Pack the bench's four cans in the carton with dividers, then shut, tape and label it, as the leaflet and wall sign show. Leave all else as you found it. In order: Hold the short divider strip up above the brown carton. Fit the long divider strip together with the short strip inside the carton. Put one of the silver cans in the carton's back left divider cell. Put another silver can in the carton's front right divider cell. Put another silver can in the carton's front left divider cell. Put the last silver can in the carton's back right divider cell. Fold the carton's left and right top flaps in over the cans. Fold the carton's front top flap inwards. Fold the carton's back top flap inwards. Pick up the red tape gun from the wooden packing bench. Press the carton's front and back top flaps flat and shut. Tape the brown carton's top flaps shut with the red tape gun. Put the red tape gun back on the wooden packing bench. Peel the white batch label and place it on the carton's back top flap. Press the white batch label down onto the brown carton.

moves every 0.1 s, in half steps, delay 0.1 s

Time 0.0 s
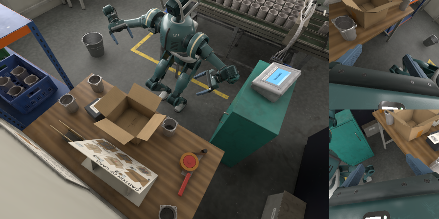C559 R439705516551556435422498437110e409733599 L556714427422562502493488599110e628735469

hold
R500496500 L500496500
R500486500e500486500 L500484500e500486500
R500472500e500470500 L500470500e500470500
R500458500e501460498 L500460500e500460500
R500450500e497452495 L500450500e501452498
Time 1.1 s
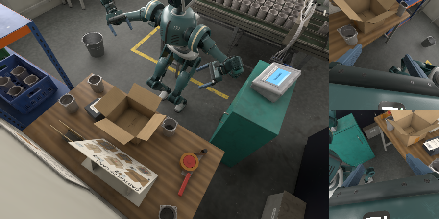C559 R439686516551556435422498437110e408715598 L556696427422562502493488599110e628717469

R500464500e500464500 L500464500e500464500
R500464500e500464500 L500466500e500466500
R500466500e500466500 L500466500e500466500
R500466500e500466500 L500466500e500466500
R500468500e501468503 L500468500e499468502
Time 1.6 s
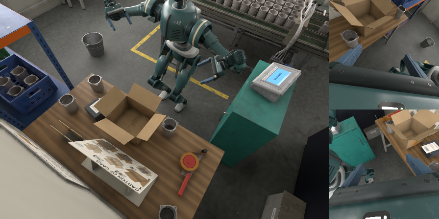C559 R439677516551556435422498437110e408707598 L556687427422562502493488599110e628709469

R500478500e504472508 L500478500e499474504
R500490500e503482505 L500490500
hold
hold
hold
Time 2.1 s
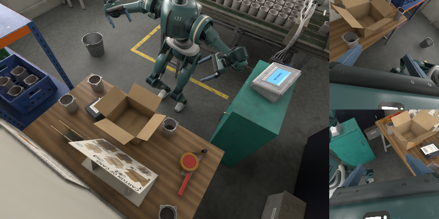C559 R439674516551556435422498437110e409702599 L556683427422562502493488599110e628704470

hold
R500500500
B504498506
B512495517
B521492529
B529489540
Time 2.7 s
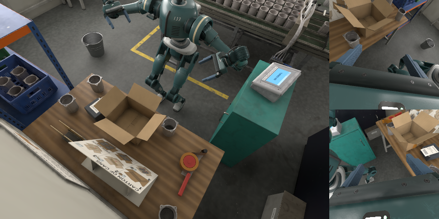C559 R438673512553556436424497435110e406702595 L558683427421562499490488599110e628704471

B536486550
B542484559
B547482565
B551481571
B553481574
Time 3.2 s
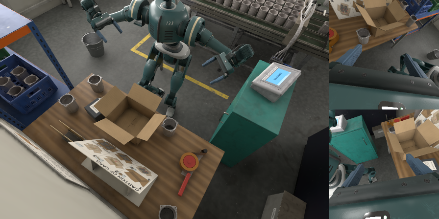C559 R430674475567556451443498418110e378702546 L567683422424562480466488593110e624704482

B555481576
B555481576
B553482574
B549482569
B545483563
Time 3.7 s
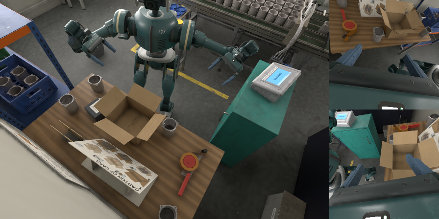C559 R432674435577556470466498406110e365702496 L579683419432562461443488581110e619704491

B540485555
B533488546
B525490536
B517493525
B509496514
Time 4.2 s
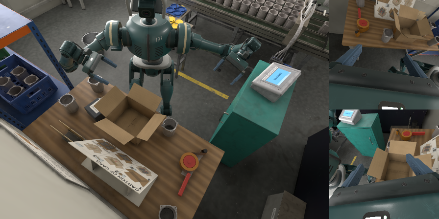C559 R440674408581556485483498401110e363702452 L587683419440562450429488570110e613704498

hold
hold
hold
hold
hold
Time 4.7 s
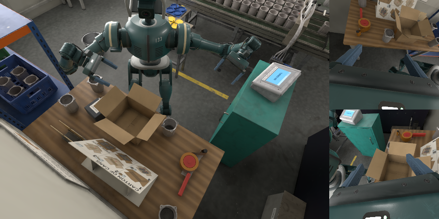C559 R441673406582556486485498401110e363702447 L588683419441562449428488569110e613704499

R486512477501504503460 L510522482495498509500
R469524452501508504460 L517544461492494518500
R452538432503512505460 L504560436490498524500
R440550420504516508460 L483564417488502525500
R431560421505516512460 L456552408486506523500
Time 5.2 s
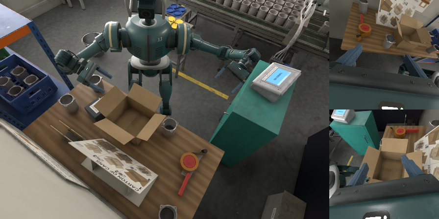C559 R433680395579559481478498402082e363702448 L589693409434550444429482568110e611709499

R428564429504516514460 L435538408488512517500
R427560441504516514461 L425520419488514511500
R430560450505514512500 L421506431489514507500
R429562458504512514500 L418494436490516505500e491502424
R424566463506512514500 L411486438489516501500e474524410
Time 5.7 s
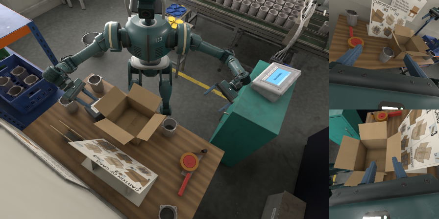C559 R414696377568568474465499406037e362703450 L571701386422536449440481578110e612706488

R418568467505512516500 L401478441488518498500
R412570474505512516500 L395470448486520498500
R407574481507512517500 L391464455487520496500
R404574490508512520500 L391458461486518491500
R404574499510510520500 L401458468486516491500
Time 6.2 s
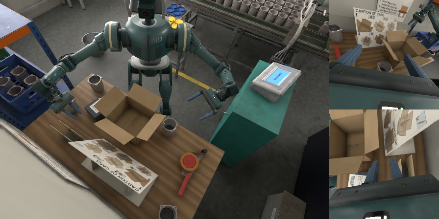C559 R390716370554579472455499411030e359703454 L543694371415533460455492589110e602711461

R403570507510508520500 L421466479489514494500
R403568515511508518500 L449478488493508496500
R403564521513508519500 L478488495
R412556524511508518500
R433542520508506513500
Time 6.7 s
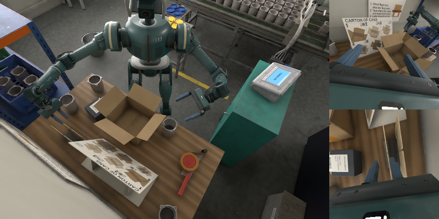C559 R363735373537590477448500415030e357702457 L529688366413534465463500593110e593709447

R458528514506502508500
R481512507503500505500
hold
L500500500500502500500
hold
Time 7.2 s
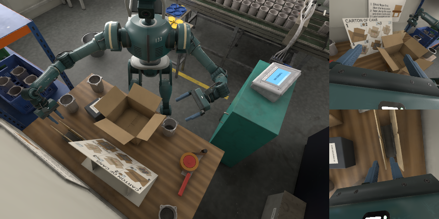C559 R355740376532593480447500415030e356701458 L529688367413534465463500593110e593709447

hold
R508522494500502500500
R518544491
R520552490502502501500
R516544490502502501470
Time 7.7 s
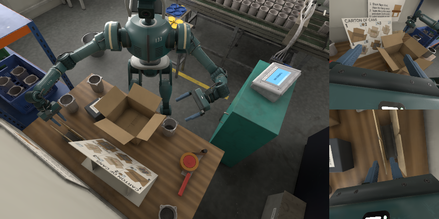C559 R358746374531593480446500416030e357703458 L529688366413534465463500593110e593709447

R510528495
R505512497
hold
R500500500
hold
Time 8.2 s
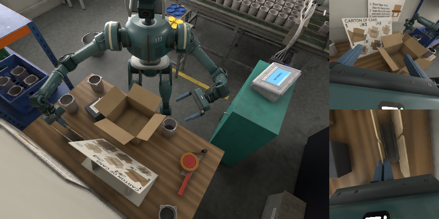C559 R360751373531593480445500416003e359706457 L529688366413534465463500593110e593709447

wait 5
R499500502
hold
hold
hold
R500474500 L489504503518502510460
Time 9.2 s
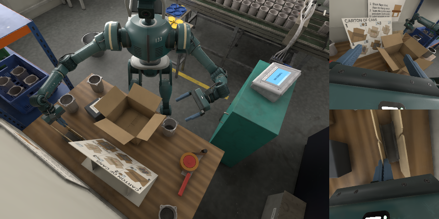C559 R359751373531593480445500416002e358706457 L529688366413534465463500593110e593709447

R500448500 L477510507536506520460
R500432500 L470512509543508524460
R503428499 L468512507546508525500
R509424499501504496500e501486490 L468512507550508527500
R521422500502508492500 L468510507550508528500
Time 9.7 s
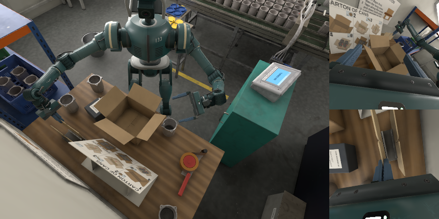C559 R360735373531593480445501417002e357701456 L522691368405525481472461588110e589711444

R540414500505514485500 L468510509548508528460
R557402499507520479500 L468510507548508528460
R567398500507522477500 L469510505548508528460
R569398501507522477500e503472484 L469508505550510528460
R573402500508524475500e503470484 L469508505550510527460
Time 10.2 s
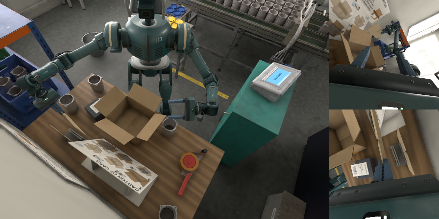C559 R373710374543588479433515427002e358697452 L513694370400502495495420560065e582718441

R578406500509526473500e502470488 L470508503548508526500
R592420500510530470500e503484490 L472510504548508528500
R604436502510532468500e504500493 L472508504548508528500
R615458501511534466500 L472508502548508526500
R618474500512534464500 L473510500548508526500
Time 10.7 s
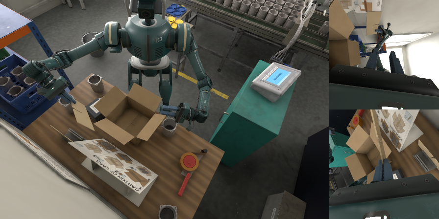C559 R402687374559575471423543453002e359692449 L504697370404474498526404513030e573727443

R620488500512534464500 L475508500543508524500
R621494501512536464500 L481506500536506520500
R621494501512536464500 L490502499521502513500
R622494499512534464500
R620496499512534464500 L500500500500500500500
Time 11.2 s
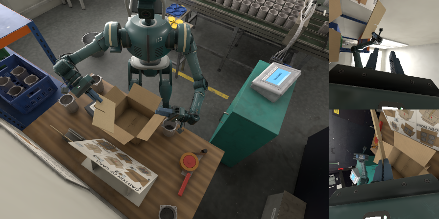C559 R432685375569559459430569482002e361697448 L499698370409460493541410486030e569733445

R620496500511534466500
R618494500511534466500
R611494500510534468500
R592496500507528473500
R567496500505520478500
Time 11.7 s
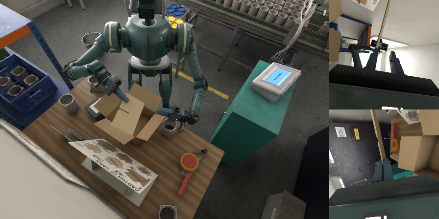C559 R464684375569543442453588509002e371703438 L499698370409460493540410486030e569733445

R534498500504510489500
hold
hold
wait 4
R501502498
hold
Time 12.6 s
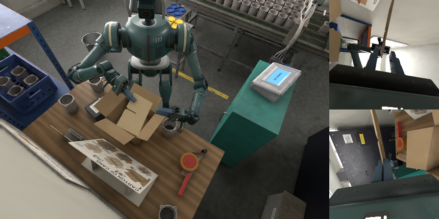C559 R470684375568539438460591514002e377706434 L499698370409460493540409487030e569733445

hold
hold
L481492500
L461484502
L453478502
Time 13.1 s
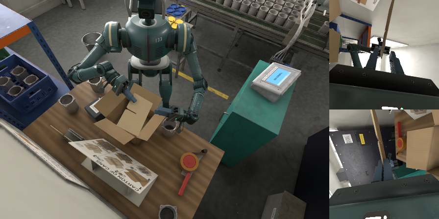C559 R470684375568539438460591514002e377706434 L495696370409460493540410487030e568733444

L453480502
L455480502
L461482502
L479490502
L494498500
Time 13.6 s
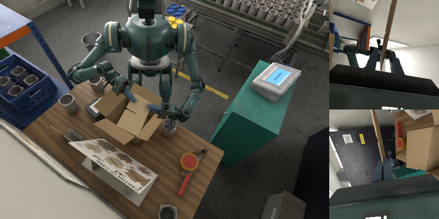C559 R470684375568539438460591514002e377706434 L485692371408460493540409487030e564732441

hold
L500500500499500502470
L500500500
hold
hold
hold
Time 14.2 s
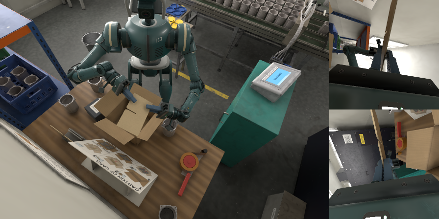C559 R470684375568539438460591514002e377706434 L484692371409460493541410487011e563732441

hold
R500500500501500498528
hold
hold
hold
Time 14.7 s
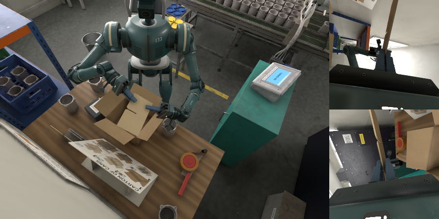C559 R470684375568539438460591514014e377706434 L485692370409460493541410487002e563732441

hold
hold
hold
hold
R480490517
R460480533499500502500
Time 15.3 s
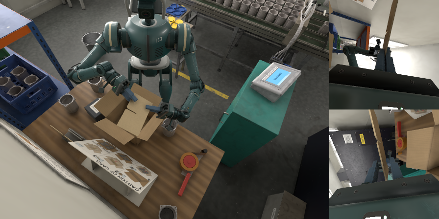C559 R470684375568539438460591514030e377706434 L485692370409460493541410487002e563732441

R440484537498496506500
R425498531496490511500 L504500501499500497500
R410524513494480519500 L523506505490500484500
R401546496491472527500 L546512513479502468500
R397554488488470530500 L562518516474506458500
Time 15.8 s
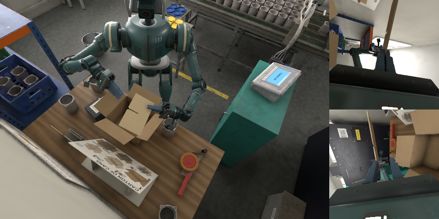C559 R447686382570546446446584503030e360702452 L490693372404471496529405494002e570728441

R395556487488470530500 L569520516470506455500
R395558487490468530500 L571520514468506454500e554450501
R395558487490468530500 L573520515468506454500
R393558487488470532500 L574520513471506453500
R394558489488470532500 L574520511471506453500
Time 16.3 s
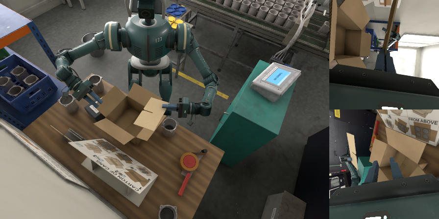C559 R418701378569561461428565476030e354699463 L510698376401515504486403521002e585714442

R392558489490468532500 L576518512470506455500
R393558487490468532500 L578518512470506455500
R393558487488470532500 L579518510469506452500
R393556487488470532500 L579518509468506454500
R391556486490470532500 L579516509470506455500
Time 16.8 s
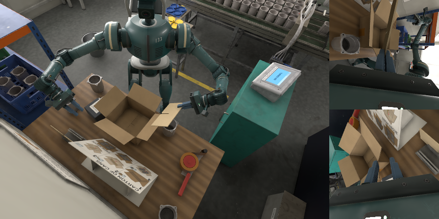C559 R387716375559576472425540448030e355699461 L532703380418557499450428547002e596702446

R392558484490470532500 L582516507471506453500
R392558484490468532500 L582514507471506453500
R392556484489468534500 L582514507470506455500
R392554484489470534500 L584512508470506455500
R396552484490472532500 L584510508470506455500
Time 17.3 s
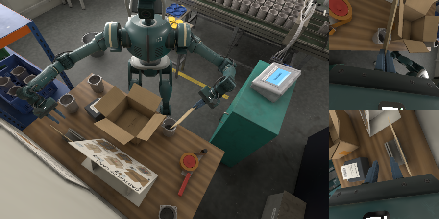C559 R360730371545587478434515426030e358699454 L552706382446583485431466564002e603695453

R414542485491476527500 L574508505473504460500
R439530489494482519500 L560506502479504468500
R466514493496490511500 L535504503487502481500
R489504496
L500500500
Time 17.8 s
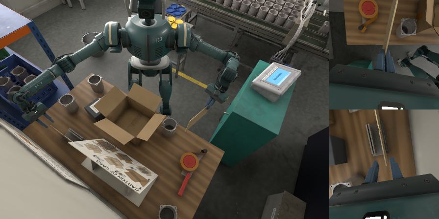C559 R344739369534592479446501416030e363695444 L568708384471591470428500570002e609691463

hold
hold
hold
R504516495499502502500
R509532492
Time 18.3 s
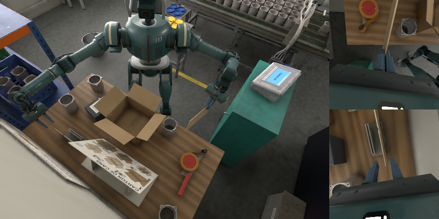C559 R344739369533592479446500416030e363695444 L568708384470591470428500570002e609691463

R513540494
R513538494
R511534493
R508528494499502502470
R505520497
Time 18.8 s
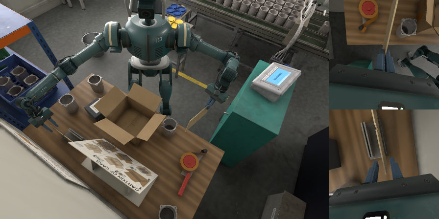C559 R347750366532592479445500417024e365700444 L568708384470591470428499570002e609691463

R501508498
hold
hold
R500500500
hold
R500496500
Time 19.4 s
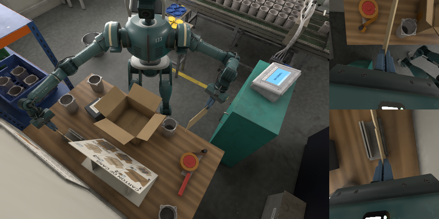C559 R347751366532592479445500417002e365700444 L568708384470591470428499570002e609691463

R500476500
R501454498
R499438497
R498432499
R500438500
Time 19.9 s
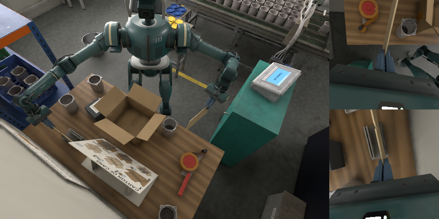C559 R347740366531592478445499417002e364697444 L568708384470591470428499570002e609691463

R500450500
R501472498
R500492500
R500500500
hold
R502496501
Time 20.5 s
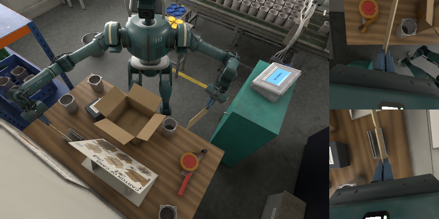C559 R347731366532592478445499417002e363693444 L568708384470591470428499570002e609691463

R512474508497500497500
R524446516496500492500
R536418526495502490500
R545404531493502489500
R552400535494502487500e478490535
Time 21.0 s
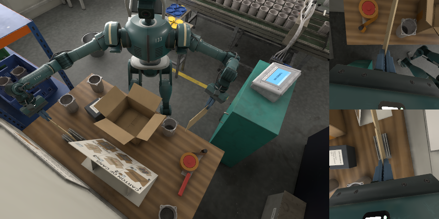C559 R352720369535590475444499417002e359692450 L568708384470591470428499570002e609691463

R560402536494502487500e484494531
R575416535495502490500
R592434536496504492500
R602458535499506496500
R611476533501506498500
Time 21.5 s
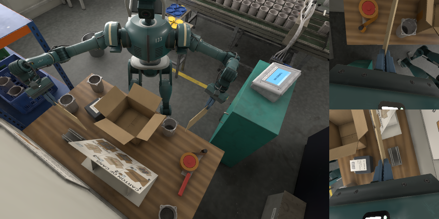C559 R371697380541586469442499419002e354690459 L568708384470591470428499570002e609691463

R616490533503506499500
R616498531504508501500
R617502529504508501500
R617502529502506501500
R616506531504506501500
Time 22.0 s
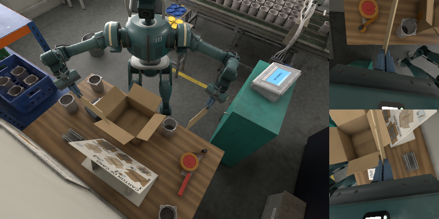C559 R401694389537587468436500423002e354691459 L568708384470591470428499570002e609691463

R614512532505506504500
R609524533505506504500
R604538535506506506500
R595554537506506506500
R580564532506504506500
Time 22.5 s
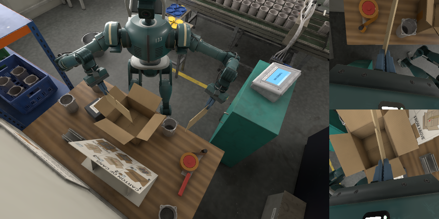C559 R432700398531590470431500428002e363695445 L568708384470591470428500570002e609691463

R548564520506502502500
R517556507
R501534503
hold
hold
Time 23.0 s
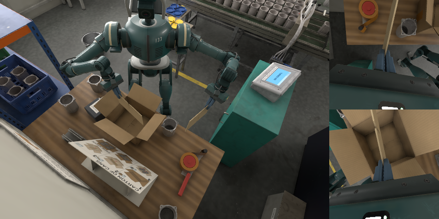C559 R443715403528592473429501429002e367701442 L568708384470591470428499570002e609691463

hold
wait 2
R498522499499500502500 L489476503501500498500
R497544501 L468456507
R497552501501500503500 L432458516501500498500
R496554499501496503500 L400474523503500499500
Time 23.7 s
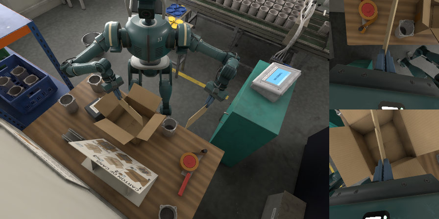C559 R443719402527592472429500429002e366703444 L565703385471591470428500570002e608690460

R492558493499486502500 L386484527503500499500
R489560488500476500500 L382488527503500499500
R489562488500474500500 L384488528503500499500
R490562491498478499500 L382488527
R496560494498488499500 L382490527501500498500e446466441
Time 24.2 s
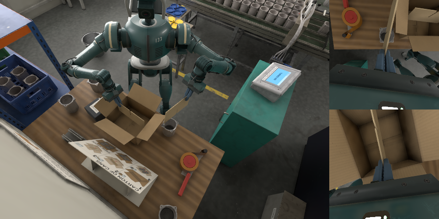C559 R441736400530593477441499419002e364708450 L534698391473592472428500569002e598689444

R499558497 L385490526
R500552500 L385488526503502499500e428462441
R499548502 L384490528e422452448
R499528502 L384490528503500499500
L383494525
